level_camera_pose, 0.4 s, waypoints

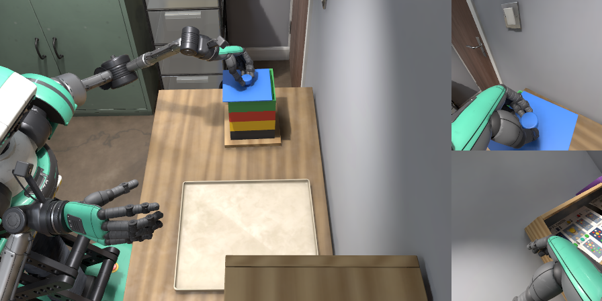R -186 696 470, 87 13 47, 48 -41 -77, 96, tips 15 -12 123, 21 106 124, 4 106 125, -13 107 122, -28 104 102. L 7 981 1089, 40 87 -29, -61 2 -79, 26, tips 16 -26 126, 21 -68 127, 3 -67 128, -13 -63 120, -28 -81 110. Base. Camera 1240, -4 77 63, 100 5 0
R453674368587513547548459423096t500500500i500500500m500500500r500500500l500500500 L502745522540587471439502421026t500500500i500500500m500500500r500500500l500500500 B500500500

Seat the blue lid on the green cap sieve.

R453674367 L504747529541587472440503420012t500482496i499509498m501511496l500501500
